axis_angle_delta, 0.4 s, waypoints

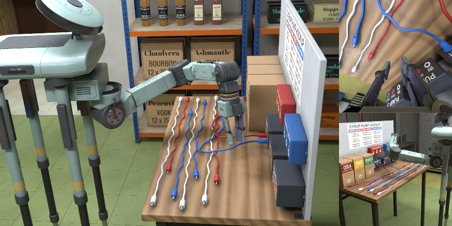R 716 -152 126, 11 -18 -98, 86 51 0, 27. Base. Camera 581 -1541 889, -6 90 -42, 100 5 -5

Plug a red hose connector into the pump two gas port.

position: -5.1 -5.4 -1.9; rotation: 0.00 0.00 -1.00 25.9
base: 0.0 0.0 0.0
